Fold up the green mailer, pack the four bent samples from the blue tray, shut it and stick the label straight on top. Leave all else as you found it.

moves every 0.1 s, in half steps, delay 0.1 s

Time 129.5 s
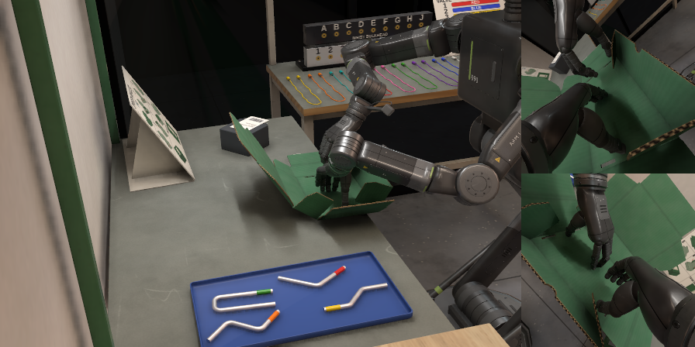C526 R547686636500600501414500450048t515517625i521579625m504579625r487580622l473582610e570635728 L541697606497600502517503402096t515512623i521394624m504393625r487393621l472397603e614667561

Rt501498500
R495502502t501498499
R493504501t500498499 L502530501500500496500
Rt500498500 Lm498500501
hold
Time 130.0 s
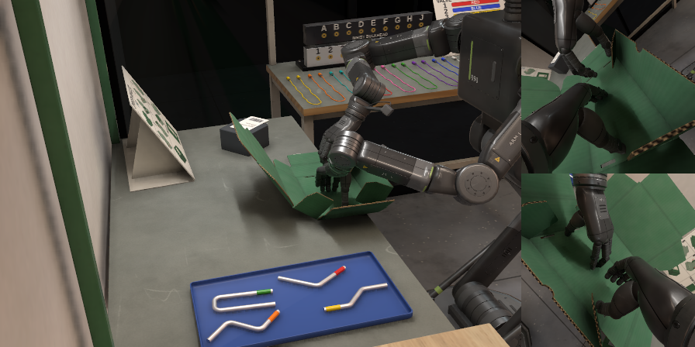C526 R546686636500600501414500450050t516515624i521579625m504579625r487580622l473582610e570635728 L541697606498600502517502402096t515512623i521394624m504393625r487393621l472397603e614667561

Rt499498500 Lt499496501
hold
Rt499499500 L502530501m499500502
hold
Rt500499501 Lt499495501
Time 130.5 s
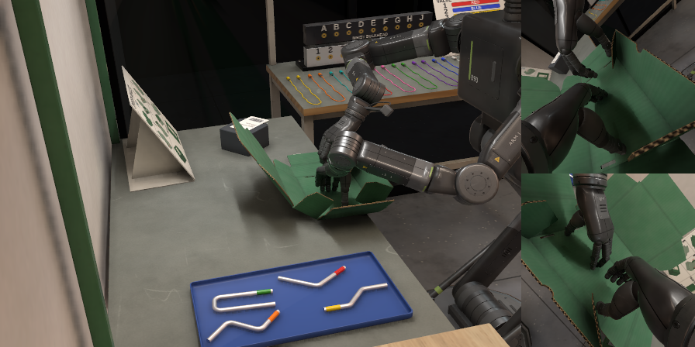C526 R546686636500600501414500450051t515514624i521579625m504579625r487580622l473582610e570635728 L541697606498600503517503402096t515513622i521394624m504394625r487393621l472397603e613667561

hold
hold
Lt498495501m498499501
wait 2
R491458505500504500500t501500500e494472504
R482418511498506499500e491452509
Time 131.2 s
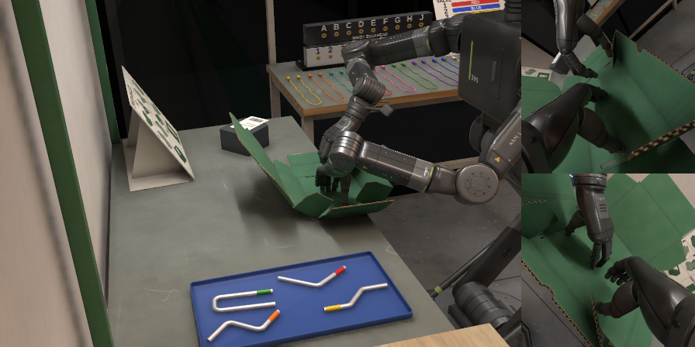C526 R546686636500600501414500450051t515514625i521579625m504579625r487580622l473582610e570635728 L541697606498600503517503402096t515513622i521394624m504394625r487393621l472397603e614667561

R466404522496508505500e496448523
R450430532494510508500
R429460545493510515500
R411484554491510520500t499501500
R400498560489512524500
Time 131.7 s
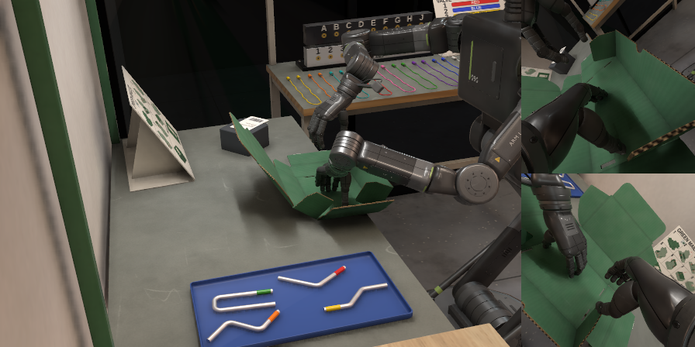C526 R537669642494600497411494456051t516514625i521579625m504579625r487580622l473582610e570626733 L541697606498600503517503402096t515513622i521394624m504394625r487393621l472397603e614667561

R400502560490512522500
R402518552493508516500
R405536544495504511500e511510514 Lm498499500
R408554537e504512502
R413564533e498516490
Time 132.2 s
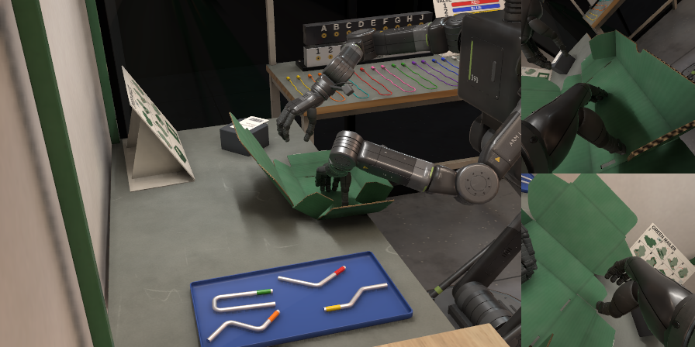C526 R514672655479597491410477463050t515515625i521579625m504579625r487580622l473582610e575629742 L541697606498600503517503402096t515513622i521394624m504394625r487393621l472397603e614667561

R436570519e498526486 Lt498495501
R463572509e500530485 Lm499499501
R487574500e502534486
R498570499e505532489
R513548500
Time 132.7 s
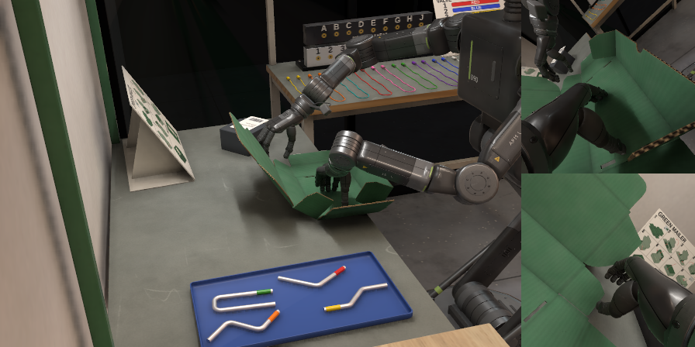C526 R500688660478597491410476464050t515515625i521579625m504579625r487580622l473582610e575634739 L541697606498600502517503402096t515513622i521394624m504394625r487393621l472397603e614667561

R527518504 Lm498499502
R543494507499500502500t501500500
R554478507498500504500
R564472505
R567474498i501493500 Lm498498501
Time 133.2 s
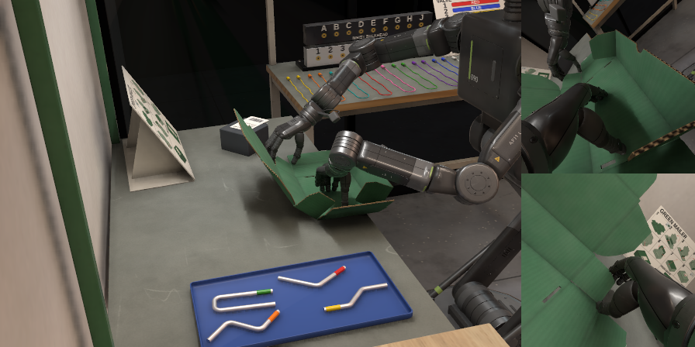C526 R507691661476597490410474464053t515515625i520585625m504579625r487580622l473582610e579637743 L541697606498600503517503402096t515513622i521394624m504394625r487393621l472397603e614667561

R567478484503496493500i501491500
R558480469506490487500i501492500e490482498
R545478455508482482500i501495500e475472482
R532484444513476477500
R513490438513472477500
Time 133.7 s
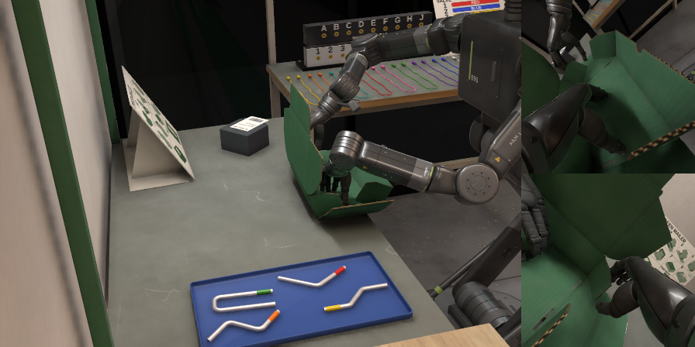C526 R523685657482598491411480459049t515515625i521577625m504579625r487580622l473582610e580634746 L541697606498600503517503402096t515513622i521394624m504394625r487393621l472397603e614668561

R497498435512468479500
R476504436510470483500i500501500 Lt497495501
R465508442508476488500i500502500
R471506463505486494500i500503500
R485504484i500504500
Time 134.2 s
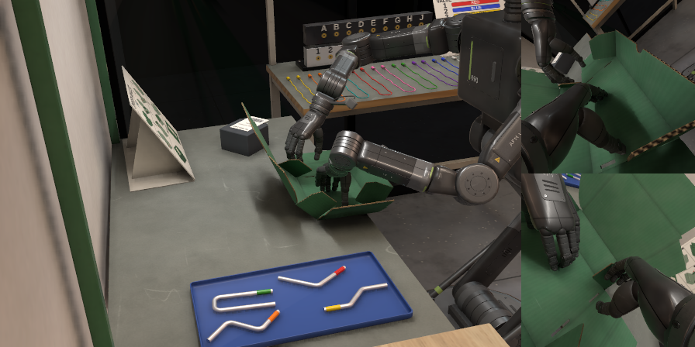C526 R522684643499600499421498438048t515515625i521576625m504579625r487580622l473582610e570630732 L541697606498600503517503402096t515513622i521394624m504394626r487393621l472397603e614668561

R494500499
Ri500503500 Lm499498500
hold
Lm499497500
Ri500502501
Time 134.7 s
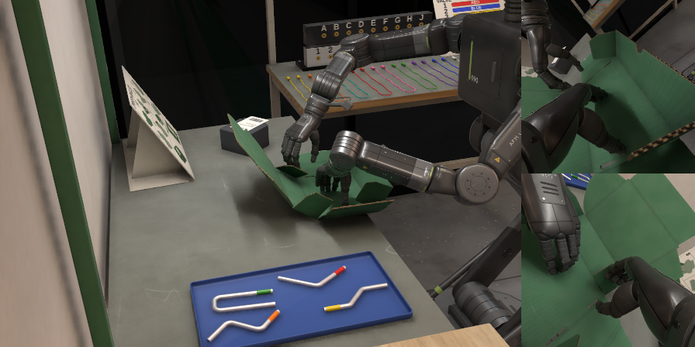C526 R521685641500600500423500436050t515515625i521579625m504579625r487580622l473582610e569630729 L541697606498600503518503402096t515513622i521394624m504394625r487393621l472397603e614668561

hold
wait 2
Lt498495501
Lm499497501
Ri500501499
hold
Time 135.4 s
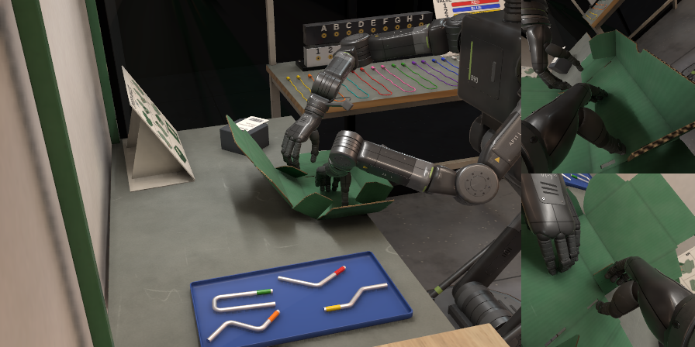C526 R520685641500600500423500436050t515515625i521580626m504579625r487580622l473582610e569630729 L541697606498600503518503402096t515513622i521394624m504394625r487393621l472397603e614667561

hold
R505456504495510506500t500498500i500502500m500501501r500501500l500501500
R515416511490520513500t500493500i499509500m500507501r500507500l500506500
R520406524487528518500t500490500i499513500m500510500r500510500l500509499e515474540
R522434534489532519500i500509500e518482541
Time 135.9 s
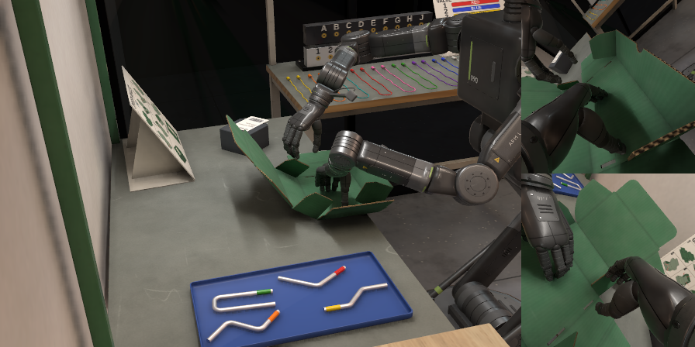C526 R522674642494600495418492443059t515510625i521585625m504584626r487584622l472587610e570628732 L541697606498600503518503402096t515513622i521394624m504393625r487393621l472397603e613667561

R519460544491532520500i501502500
R521478551490532522500m500501500
R526496563490530522500i500498500
R536508571491528524500
R547522585492524527500 Lt497495500
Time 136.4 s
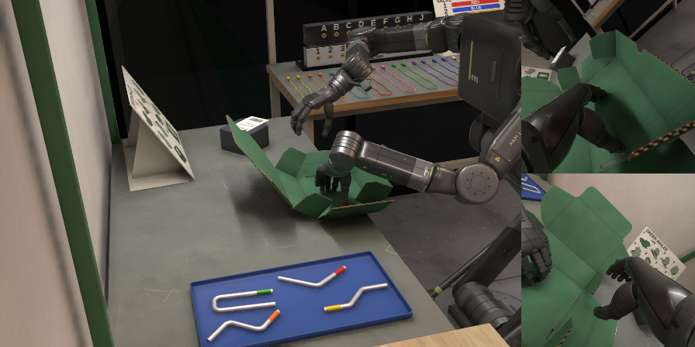C526 R528667655473596491409472468071t515504625i521590625m504590625r487590622l473591608e577627744 L541697606498600503518503402096t515513622i521394624m504393625r487393621l472397603e614667561

R557532592492520532500
R561544592492516532500 Lm498498501
R565552585491514533500e583520564 Lt496494501
R565568574493508534500e578520551 Lt497494501
R565580560494504537500e564528534
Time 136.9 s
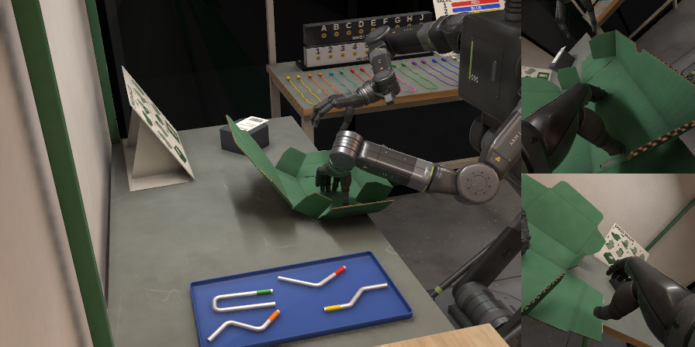C526 R542675676447584490417446485070t515504625i521589625m504590625r487590622l473591608e595633761 L541697606498600503518503402096t514513622i521394624m504393625r487393621l472397603e614667561

R545588541496504533500
R518588524497506530500 Lt498494502
R484572506498508523500
R460552495499510517500 Lt499494501
R441530490499510511500 Lm499498500
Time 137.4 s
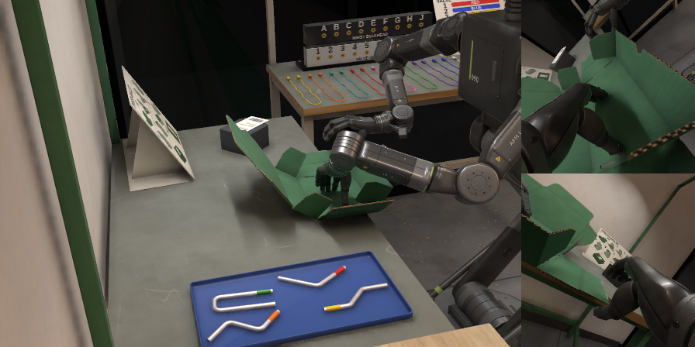C526 R547693684427567490433426491070t515504625i521589625m504590625r487590622l473591608e603644763 L541697606498600503518503402096t514513622i521394624m504394626r487393621l472397603e614667561

R435514488499512506500 Lm499497500
R451478491499518502500e474510475
R473446492500524500500e474502479
R489424491501530494500e471500476
R492422483499532488500e466508464
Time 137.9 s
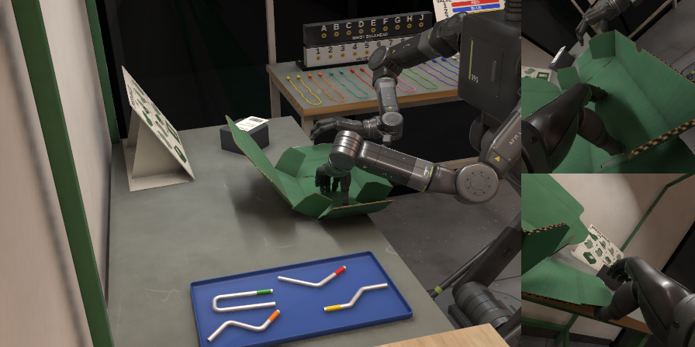C526 R537689683424565501436424502072t514503624i521589625m504590625r487590622l473591608e598649756 L541697606498600502518503402096t515512622i521394624m503393625r487393621l472397603e613667561

R493422477499532484500t501502500 Lm500499501
R494424471498530481500t501503500
R496432461498520479500
R499438449497508477500t501504500 Lm501500501
R499446440496498476500e453494443 Lm502500501
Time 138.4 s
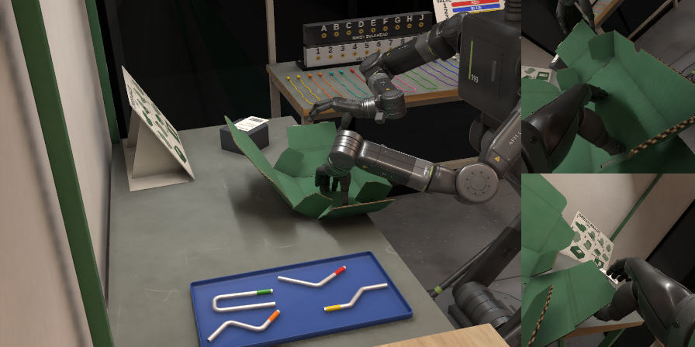C526 R537672677436575515427434518072t514503624i521589625m504590625r487590622l473591608e588652745 L541697606498600502518502402096t515512622i521394624m503392625r487393621l472397603e613667561

R500452434495494473500e452490441 Lm502501501
R499462429495490473500t502503500e458492439
R499472425496488476500t502503501e465496438 Lm502501501
R501486421497482479500e471498443
R503496427498480481500t502501501 Lm502502501
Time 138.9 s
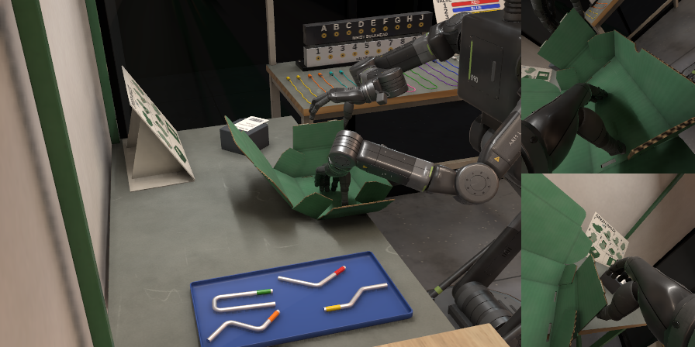C526 R538663660452587508414451515069t515506624i521589625m504590625r487590622l473591608e578650731 L540697606498600502518502402096t515512622i521394624m503392625r487393621l472397603e613667561

R503500451498484486500
Rt501499500
R497500497 Lm502503502
R498500499t501498500
hold
hold
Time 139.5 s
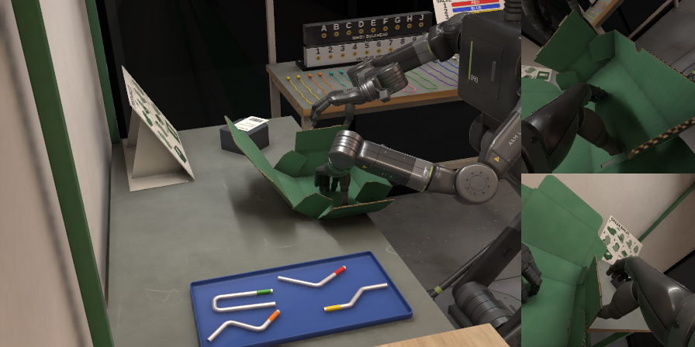C526 R539663652458591503410458507069t515506625i521589625m504590625r487590622l473591608e575650724 L540697606498600502518503402096t516512622i521394624m504392625r487393621l472397603e613667561

Rt501498499 Lm503504502
Lt497494501
R499500497
Rt501497500
Lt496494501m502505501
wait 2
R496478518500492491500
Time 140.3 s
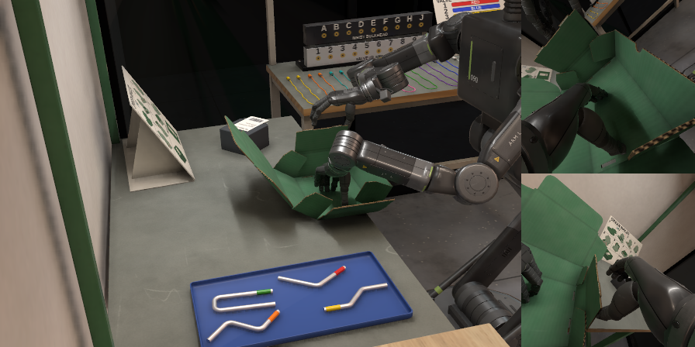C526 R539663652458591503410458507071t515504624i521589625m504590625r487590622l473591608e575651724 L540697606498600502519503402096t516513622i521394624m504393625r487393621l472397603e613667561

R492458536499484482500 Lm502505502
R488452536501478478500
R486462522501476478500t501500500 Lm502506502
R482468510501474478500
R483470508503476479500t500501500
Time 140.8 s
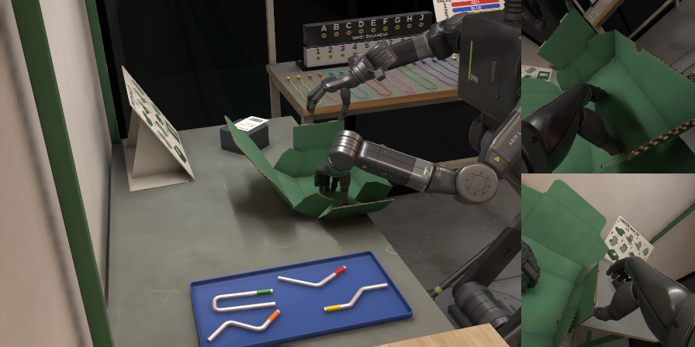C526 R537655658472596498404472493072t516503624i521589625m504590625r487590622l473591608e576644733 L540697606498600502519503402096t516513622i521394624m504393625r487393621l472397603e614667561

R489480504501484487500 Lm502506502
hold
hold
R498500499500500500500 Lm502507502
hold
Rt499501500
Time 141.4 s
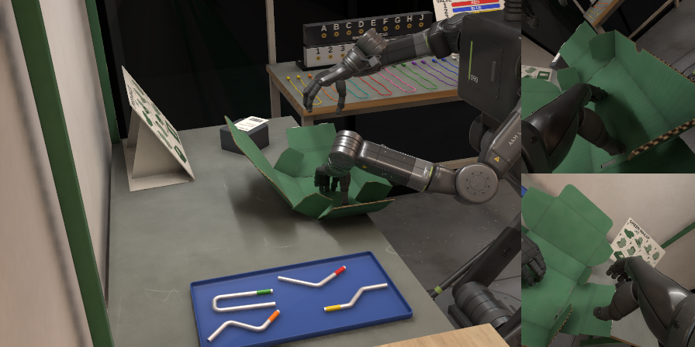C526 R536652658479598496404479483071t516503624i521589625m504590625r487590622l473591608e576641737 L540697606498600502519503402096t516513622i521394624m504393625r487393621l472397603e614667561

hold
hold
hold
hold
Lm502508502
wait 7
Lm502509503
hold
hold
hold
hold
Lm502509502
hold
hold
Lm502509501
hold
hold
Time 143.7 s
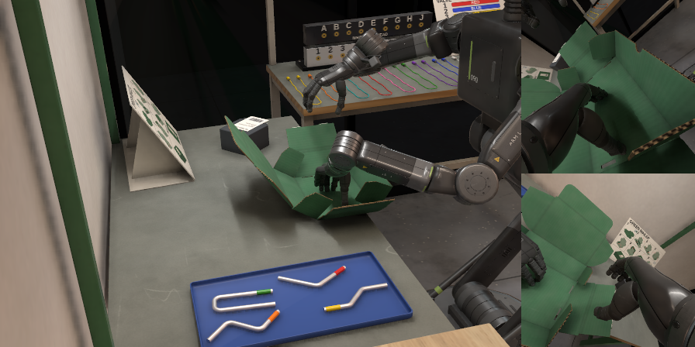C526 R536652658479598496404479484070t515504624i521589625m504590625r487590622l473591608e576641737 L540697606498600503519503402096t516513622i521394624m504393625r487393621l472397603e614667561

hold
hold
Lm503509502
hold
hold
hold
hold
Lm502509503
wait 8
Lm502510502
hold
hold
R496500498501498498500t500501500i500499500l500499500 Lm503510501
R489502495502484496500t500507500i500493500m500494500r500494500l500494501
